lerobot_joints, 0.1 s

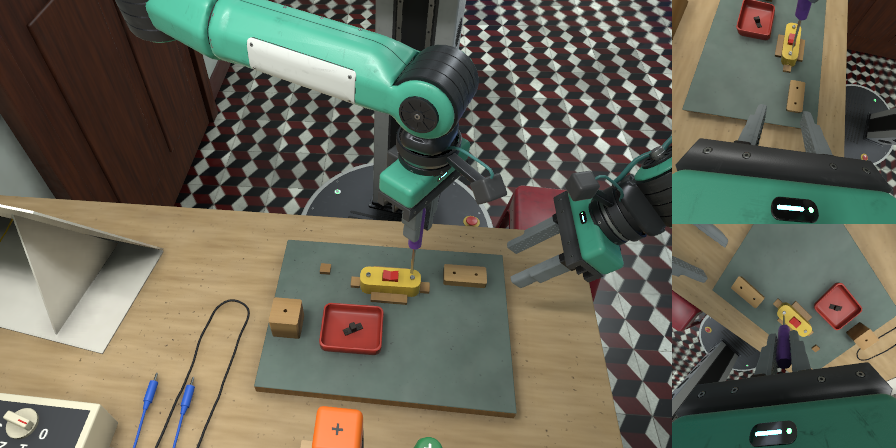R joints 80 -3 -91 77 -100 87 15, 546 153 162, 0 -1 -100, 91 -41 0, 16. L joints 37 68 -57 107 -77 51 -58, 517 291 101, 15 -65 -75, -98 -22 0, 46. Torso joints 703. Camera 993 222 700, -59 -24 -77, -33 94 -4
{"right_j1.pos": 79.9, "right_j2.pos": -2.9, "right_j3.pos": -91.0, "right_j4.pos": 77.4, "right_j5.pos": -99.9, "right_j6.pos": 87.5, "right_j7.pos": 15.0, "right_grip.pos": 14, "left_j1.pos": 36.6, "left_j2.pos": 68.4, "left_j3.pos": -56.5, "left_j4.pos": 106.9, "left_j5.pos": -77.3, "left_j6.pos": 50.9, "left_j7.pos": -58.1, "left_grip.pos": 42, "t1.pos": 703.3}

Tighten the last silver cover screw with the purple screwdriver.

{"right_j1.pos": 80.8, "right_j2.pos": -2.7, "right_j3.pos": -92.4, "right_j4.pos": 77.6, "right_j5.pos": -98.6, "right_j6.pos": 86.2, "right_j7.pos": -14.3, "right_grip.pos": 0, "left_j1.pos": 36.6, "left_j2.pos": 68.4, "left_j3.pos": -56.5, "left_j4.pos": 106.9, "left_j5.pos": -77.3, "left_j6.pos": 50.9, "left_j7.pos": -58.1, "left_grip.pos": 42, "t1.pos": 703.3}
